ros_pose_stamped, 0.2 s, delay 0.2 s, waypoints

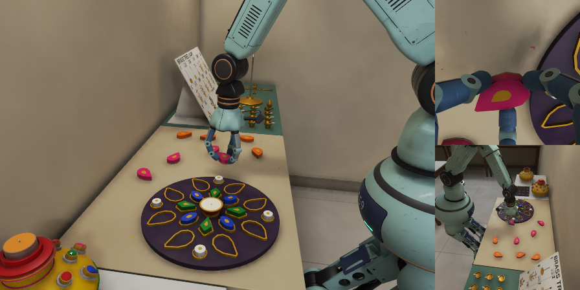R 404 -139 822, 0 0 -100, 35 94 0, 34, tips 0 -25 146, 22 12 146, -22 13 146. Base. Camera 350 611 1209, 10 -90 -43, -99 -12 3
pose: {position: {x: 0.4043, y: -0.1393, z: 0.8222}, orientation: {x: 0.179, y: 0.984, z: 0.002, w: 0.002}}
gripper: {position: 0.0342}
thumb: {thumb_x: 0.0000, thumb_y: -0.0252, thumb_z: 0.1463}
index: {index_x: 0.0216, index_y: 0.0122, index_z: 0.1460}
middle: {middle_x: -0.0219, middle_y: 0.0128, middle_z: 0.1462}
base: {forward: 0.0000, left: 0.0000, turn_left: 0.000}

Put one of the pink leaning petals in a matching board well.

pose: {position: {x: 0.4470, y: -0.0580, z: 0.8232}, orientation: {x: 0.185, y: 0.983, z: 0.002, w: 0.000}}
gripper: {position: 0.0192}
thumb: {thumb_x: 0.0000, thumb_y: -0.0171, thumb_z: 0.1432}
index: {index_x: 0.0115, index_y: 0.0073, index_z: 0.1419}
middle: {middle_x: -0.0110, middle_y: 0.0059, middle_z: 0.1422}
base: {forward: 0.0000, left: 0.0004, turn_left: 0.000}
